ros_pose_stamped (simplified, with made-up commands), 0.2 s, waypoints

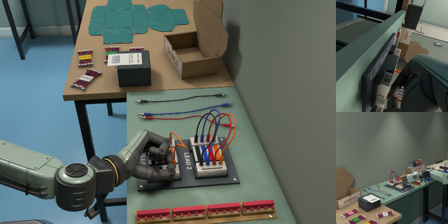R 587 -9 45, 92 2 -39, -1 100 5, 0, tips 21 44 129, 25 65 132, 8 54 76, -13 52 68. Base. Camera 516 -525 633, 8 77 -64, 100 -9 1
pose: {position: {x: 0.5869, y: -0.0092, z: 0.0448}, orientation: {x: 0.012, y: 0.834, z: 0.023, w: 0.552}}
gripper: {position: 0.0000}
thumb: {thumb_x: 0.0210, thumb_y: 0.0438, thumb_z: 0.1287}
index: {index_x: 0.0247, index_y: 0.0649, index_z: 0.1317}
middle: {middle_x: 0.0081, middle_y: 0.0539, middle_z: 0.0758}
ring: {ring_x: -0.0134, ring_y: 0.0517, ring_z: 0.0678}
base: {forward: 0.0000, left: 0.0000, turn_left: 0.000}

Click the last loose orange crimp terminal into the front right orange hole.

pose: {position: {x: 0.5808, y: -0.0087, z: 0.0474}, orientation: {x: 0.019, y: 0.838, z: 0.025, w: 0.545}}
thumb: {thumb_x: 0.0210, thumb_y: 0.0436, thumb_z: 0.1285}
index: {index_x: 0.0247, index_y: 0.0669, index_z: 0.1317}
middle: {middle_x: 0.0081, middle_y: 0.0539, middle_z: 0.0762}
ring: {ring_x: -0.0134, ring_y: 0.0518, ring_z: 0.0678}
base: {forward: -0.0002, left: 0.0000, turn_left: 0.000}
